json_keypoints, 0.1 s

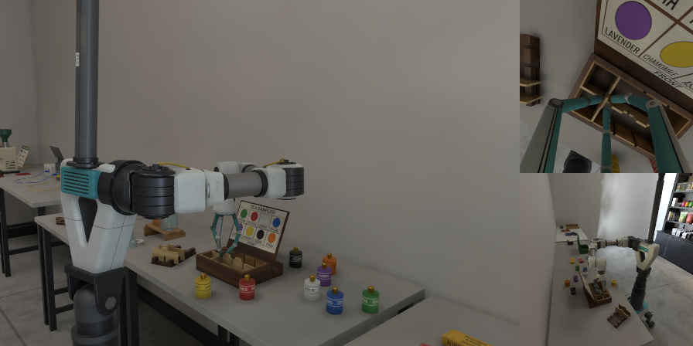R 540 2 71, 0 5 -100, -18 -98 -5, 20, tips 0 -17 200, 14 8 200, -14 8 200. Base. Camera -657 -987 610, 81 56 -16, 57 -82 1
{"arm": {"points": [540.3, -3.6, 191.0, 543.8, 21.6, 72.0, 536.8, -17.8, 70.2], "thumb": [0.0, -16.5, 199.7], "index": [14.2, 8.3, 199.7], "middle": [-14.1, 8.4, 200.0]}, "base": [0.0, 0.0, 0.000]}

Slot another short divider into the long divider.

{"arm": {"points": [538.6, 3.0, 211.9, 543.2, 29.0, 93.0, 534.4, -11.8, 91.1], "thumb": [0.0, -17.2, 200.0], "index": [15.0, 8.9, 199.8], "middle": [-15.1, 8.8, 200.1]}, "base": [0.1, -0.1, 0.000]}
